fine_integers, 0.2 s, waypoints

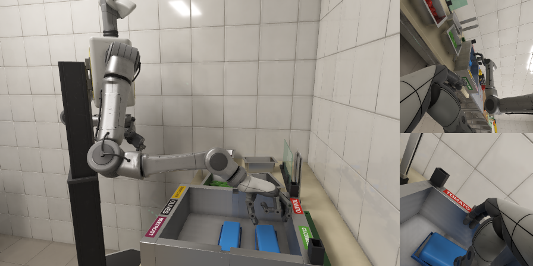R 389 -701 90, 19 -14 -97, 82 -52 23, 67, tips 12 9 134, 26 92 135, 7 93 135, -11 43 71. L 99 -17 214, -55 -80 24, -68 59 43, 104, tips 9 10 133, 25 -112 135, 6 -113 135, -11 -113 131. Base. Camera -68 -1235 490, 40 89 -21, 91 -41 -1
38923,-70113,9043,25658,14010,1482,6687,1184,941,13397,2573,9239,13529,673,9257,13514,-1082,4349,7098,9922,-1669,21430,8857,-10129,4325,10370,876,995,13308,2489,-11243,13486,647,-11262,13530,-1138,-11326,13129,0,0,0

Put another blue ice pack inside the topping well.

39436,-69786,6864,25537,14086,1559,6727,1129,919,13392,2570,9254,13529,670,9271,13517,-1083,4330,7115,9885,-1652,21439,8845,-10131,4329,10370,877,987,13310,2493,-11248,13484,647,-11252,13532,-1141,-11329,13127,-17,-1,0
